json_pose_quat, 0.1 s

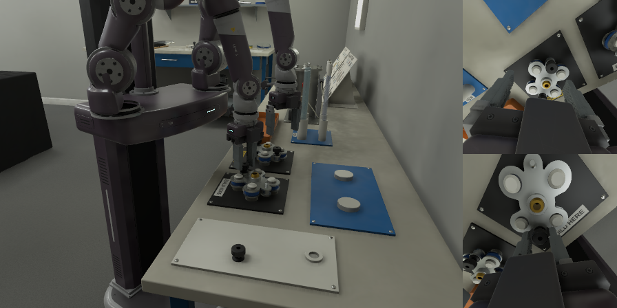R 290 50 64, 0 0 -100, -31 -95 0, 35. L 300 259 118, 0 0 -100, -39 -92 0, 94. Base. Camera 773 -695 447, -54 76 -37, 81 58 1
{"right": {"position": [0.290, 0.050, 0.064], "rotation": [0.001, 0.988, -0.155, -0.002], "gripper": 0.035}, "left": {"position": [0.300, 0.259, 0.118], "rotation": [0.002, 0.980, -0.198, -0.001], "gripper": 0.094}, "base": [0.000, 0.000, 0.000]}

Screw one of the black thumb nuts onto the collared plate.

{"right": {"position": [0.289, 0.049, 0.064], "rotation": [0.002, 0.993, 0.114, -0.002]}}
